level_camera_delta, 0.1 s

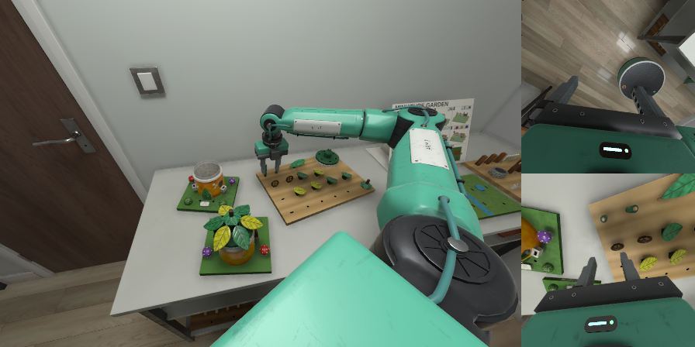R 37 486 563, -1 100 2, 96 1 29, 46. L -584 288 -151, 0 100 0, 79 0 61, 110. Base. Head -38 42. Camera 603, 0 67 74, 100 0 0

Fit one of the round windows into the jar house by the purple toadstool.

R522526499499489499500 L500500500500500500500 B500500500
